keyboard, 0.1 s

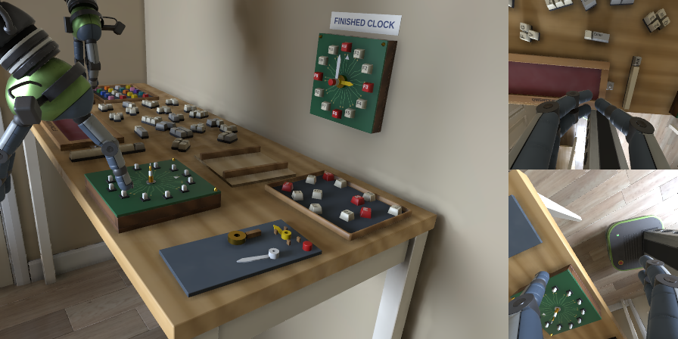R -228 217 463, 1 100 2, -97 2 -24, 126, tips 0 -74 145, 12 73 147, -12 73 147. L -356 166 903, 0 100 0, 58 0 -81, 3, tips 0 11 145, 12 -10 147, -12 -10 147. Base. Camera 1129, 2 37 93, 100 -6 0

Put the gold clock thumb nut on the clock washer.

R> d10 f1 w1 e1 x19 index 0 -1 0
